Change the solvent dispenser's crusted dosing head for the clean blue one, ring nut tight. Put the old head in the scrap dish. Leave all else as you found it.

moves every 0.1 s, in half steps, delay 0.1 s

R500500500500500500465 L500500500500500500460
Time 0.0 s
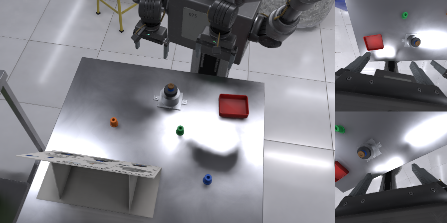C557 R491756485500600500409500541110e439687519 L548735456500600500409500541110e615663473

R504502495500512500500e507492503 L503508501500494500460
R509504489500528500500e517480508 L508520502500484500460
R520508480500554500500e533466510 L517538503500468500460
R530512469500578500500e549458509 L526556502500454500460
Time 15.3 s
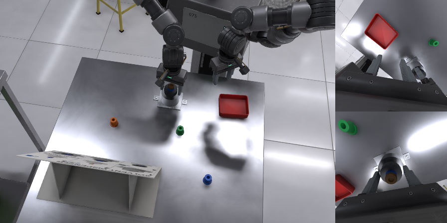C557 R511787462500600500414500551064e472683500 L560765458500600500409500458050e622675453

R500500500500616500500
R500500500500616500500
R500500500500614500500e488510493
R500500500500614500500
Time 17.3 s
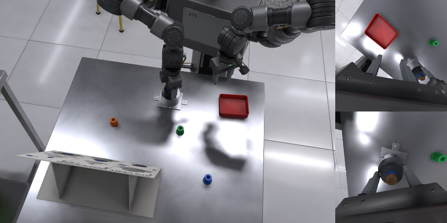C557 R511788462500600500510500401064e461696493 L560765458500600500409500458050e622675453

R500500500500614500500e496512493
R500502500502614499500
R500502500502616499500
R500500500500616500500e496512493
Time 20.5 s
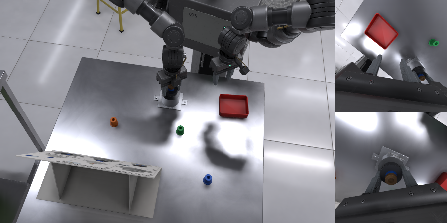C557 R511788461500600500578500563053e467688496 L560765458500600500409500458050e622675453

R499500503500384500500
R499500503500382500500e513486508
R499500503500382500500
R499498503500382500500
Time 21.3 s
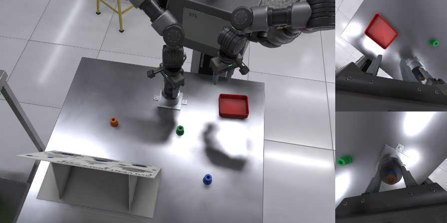C557 R511788462500600500439500579053e472684499 L560765458500600500409500458050e622675453

R500494500500396500500e515484512
R500494500500436500500
hold
hold
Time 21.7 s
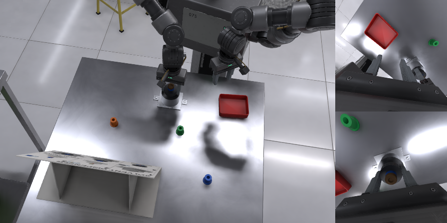C557 R511788462500600500402500522053e474682501 L560765458500600500409500458050e622675453

hold
R500500500500500500500
hold
hold
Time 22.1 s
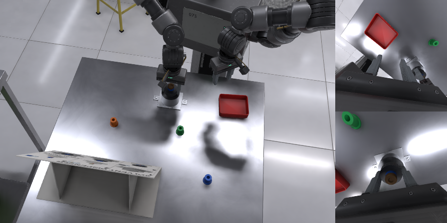C557 R511788462500600500402500522053e474682501 L560765458500600500409500458050e622675453

hold
R500500500500500500514
R500500500500500500512
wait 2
R501500502500508500500
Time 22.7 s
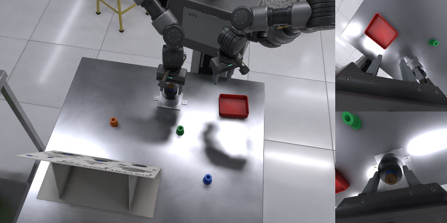C557 R511788462500600500402500522065e474682501 L560765458500600500409500458050e622675453

R501496502500546500500
R500494500500588500500
R500496500500612500500
R498500501500616500500e487510494
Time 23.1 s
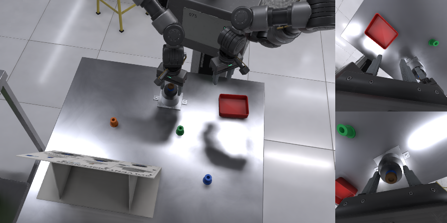C557 R511787462500600500419500559065e472683500 L560765458500600500409500458050e622675453

R500500500500618500500
R500500500500618500500
R500502500500618500500e486512493
R500502500500616500500
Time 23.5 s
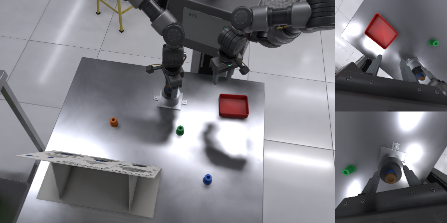C557 R511787462500600500489500599065e469686498 L560765458500600500409500458050e622675453

R500500500500616500500
R500500500500616500500
R498500501500616500500e491510494
R501502502500616500500
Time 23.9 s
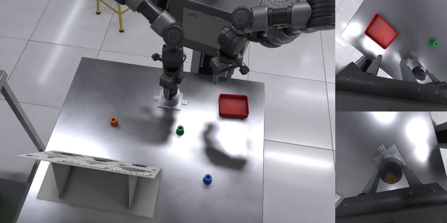C557 R511788462500600500565500576065e466688497 L560765458500600500409500458050e622675453

R501500502500618500500
R501500502500618500500
R497500499501616502500e493512493
R499502498501616502500
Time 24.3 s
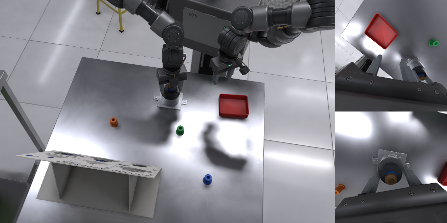C557 R511788462500600500600500503065e464691495 L560765458500600500409500458050e622675453

R500502500500616500500
R501500502500618500500e491512494
R501500502500618500500
R500500500500616500500
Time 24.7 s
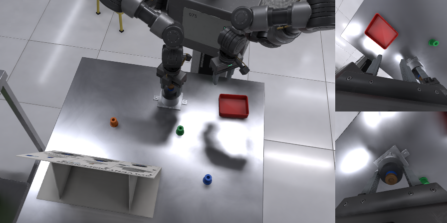C557 R511788462500600500570500429065e462694494 L560765458500600500409500458050e622675453

R500502500500618500500e496512493
R500502500501618502500
R500500500501618502500
R500500500500616500500
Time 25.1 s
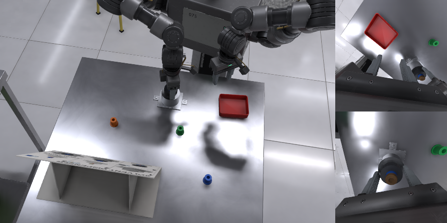C557 R511788462500600500506500400065e461696493 L560765458500600500409500458050e622675453

R500500500500616500500e491512494
R500500500500616500500
R500500500500618500500
R501502502500610500477e494512494
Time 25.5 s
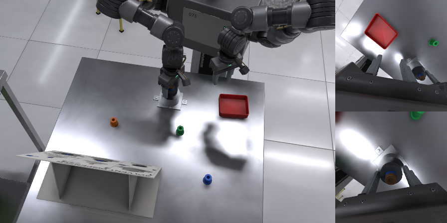C557 R511788462500600500424500435065e459700491 L559765458500600500409500458050e622675453

R500500500500572500500
R500500500500528500500
hold
R501500502500492500500
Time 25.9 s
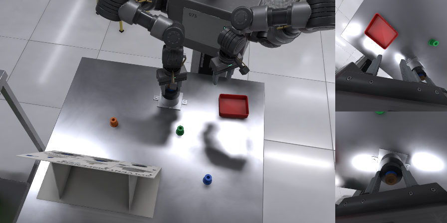C557 R511788462500600500404500473053e459700490 L560765458500600500409500458050e622675453

R501500502500454500500
R501500502500412500500
R501500502500386500500e507486507
R501500502500382500500
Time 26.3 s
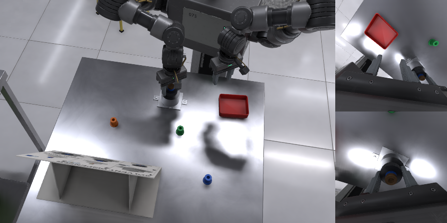C557 R511788462500600500422500437053e460699491 L559765458500600500409500458050e622675453

R501500502500382500500
R501500502500382500500e507486507
R501500502500384500500
R501500502500382500500
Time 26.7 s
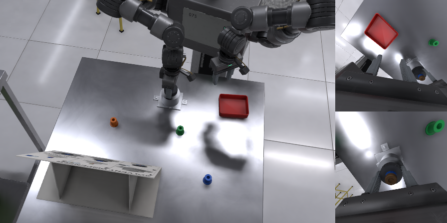C557 R511788461500600500494500400053e461696492 L559765458500600500409500458050e622675453

R501500502500382500500e510486508
R501500502500384500500
R501500502500382500500
R501500502500382500500e510486508
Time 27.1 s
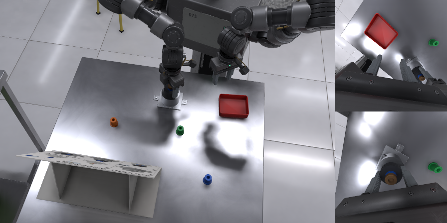C557 R511788461500600500561500421053e462694494 L560765458500600500409500458050e622675453

R501500502500382500500
R501500502500384500500
R501500502500382500500e510484508
R501500502500382500500
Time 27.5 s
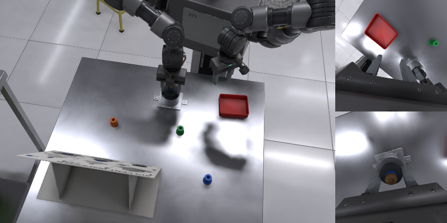C557 R511788461500600500600500502053e465691495 L560765458500600500409500458050e622675453

R499500503500384500500
R499500503500384500500
R499500503500382500500e513484508
R499500503500382500500
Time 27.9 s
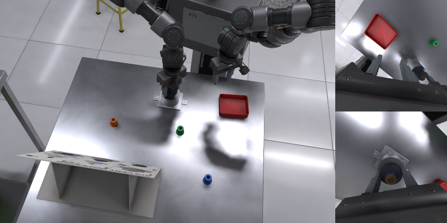C557 R511788461500600500567500575053e467688497 L560765458500600500409500458050e622675453

R499500503500382500500
R499500503500382500500e513488508
R499500503500382500500
R499498503500384500500
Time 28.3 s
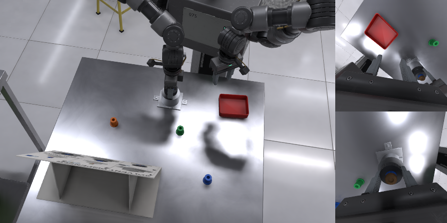C557 R511788461500600500490500599053e470685498 L560765458500600500409500458050e622675453

R501496502500384500500e515486512
R501494502500384500500
R501488502500384500500
R501482502500390500500e515478516
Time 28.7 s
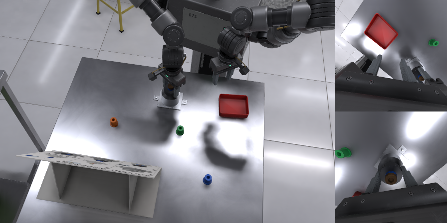C557 R511788462500600500420500560053e472683500 L559765458500600500409500458050e622675453

R500484500500428500500
R498494501500472500500
hold
hold
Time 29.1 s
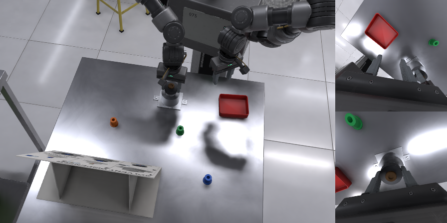C557 R511785462500600500402500522053e474680502 L560765458500600500409500458050e622675453

hold
R500482500
R500462500
R500444500
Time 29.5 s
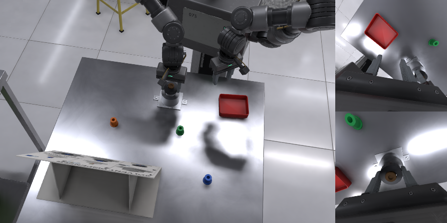C557 R511783462500600500403500522053e474679504 L560765458500600500409500458050e622675453

R497436502500502500500
R484430508500516500500
R463432517500530500500 L498500501
R433452530500540500500 L484500501500498500500
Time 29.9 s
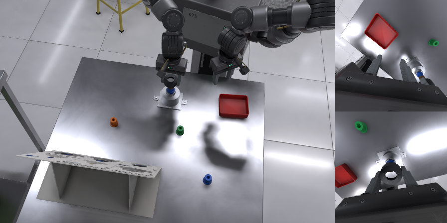C557 R509770463500600500404500529053e471673513 L560765458500600500409500458050e622675453

R408476539500544500500e437488561 L466500503500496500500
R394494543500544500500e419502556 L441498505499492498500
R391498545501544502500e406518550 L424498505499490498500
R394500546503544501500e398532545 L410498504500488500500
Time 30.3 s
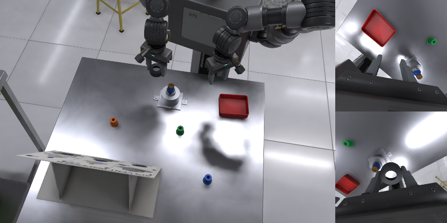C557 R491765471500600499417501556053e455673525 L552765459500600500411500455050e611674453

R394500546503546501500e407532552 L401500506499488503500
R400500542501544502500e416534551 L399498507498486501500
R408498539499540503500e430530551 L400500508500486500500
R427498531501530502500e451524542 L403502506500488500500
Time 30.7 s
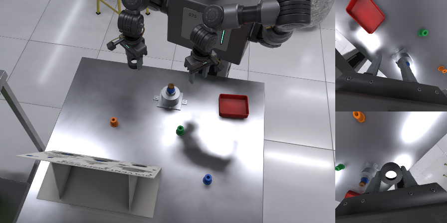C557 R470765480501600500439500579053e437680536 L532764460501600500415500447050e592675456

R448498522501522502500e465518530 L410508504499490503500
R473500510501512502500e480512513 L426518503499492503500
R492500503 L445530503
L468538502
